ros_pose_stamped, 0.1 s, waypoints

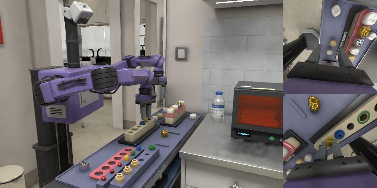R 415 53 80, 0 1 -100, -62 -78 -1, 21. L 427 290 138, 0 0 -100, 98 -18 0, 55. Base. Camera 716 -1052 445, -28 94 -21, 96 28 -1
right_pose: {position: {x: 0.4145, y: 0.0534, z: 0.0804}, orientation: {x: -0.944, y: 0.331, z: 0.000, w: 0.003}}
right_gripper: {position: 0.0208}
left_pose: {position: {x: 0.4273, y: 0.2895, z: 0.1383}, orientation: {x: 0.768, y: 0.640, z: 0.000, w: 0.001}}
left_gripper: {position: 0.0550}
base: {forward: 0.0000, left: 0.0000, turn_left: 0.000}

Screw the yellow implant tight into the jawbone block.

right_pose: {position: {x: 0.4152, y: 0.0527, z: 0.0804}, orientation: {x: -0.734, y: 0.679, z: 0.000, w: -0.002}}
right_gripper: {position: 0.0004}
left_pose: {position: {x: 0.4275, y: 0.2897, z: 0.1389}, orientation: {x: 0.767, y: 0.642, z: -0.002, w: -0.001}}
base: {forward: 0.0006, left: 0.0000, turn_left: 0.000}
